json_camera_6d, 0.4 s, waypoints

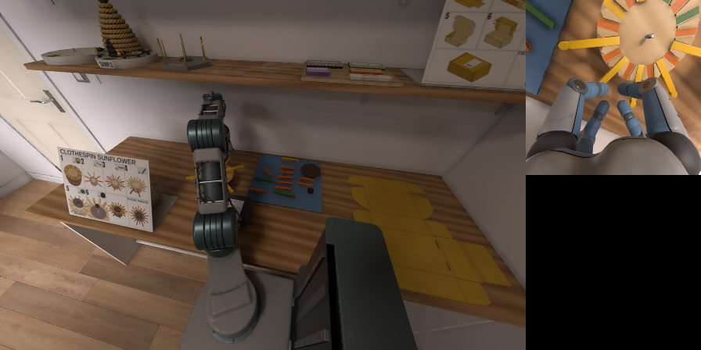R -209 -107 895, -3 72 70, -93 -28 25, 28, tips 0 -24 158, 23 0 157, 0 23 158, -23 0 158. Base. Head -78 44. Camera 675, 0 -72 -69
{"arm": {"position": [-0.209, -0.107, 0.895], "rotation": [-0.371, 0.639, -0.674, -0.928, -0.277, 0.249], "gripper": 0.028, "thumb": [0.000, -0.024, 0.158], "index": [0.023, 0.000, 0.157], "middle": [0.000, 0.023, 0.158], "ring": [-0.023, 0.000, 0.158]}, "base": [0.000, 0.000, 0.000], "head": [-1.361, 0.767]}

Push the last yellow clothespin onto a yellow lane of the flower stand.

{"arm": {"position": [-0.062, -0.121, 0.930], "rotation": [0.014, 0.746, -0.666, -1.000, 0.010, -0.010], "gripper": 0.028, "thumb": [0.000, -0.023, 0.158], "index": [0.024, 0.000, 0.157], "middle": [0.000, 0.024, 0.158], "ring": [-0.024, 0.000, 0.158]}, "base": [0.000, 0.000, 0.000], "head": [-1.360, 0.767]}
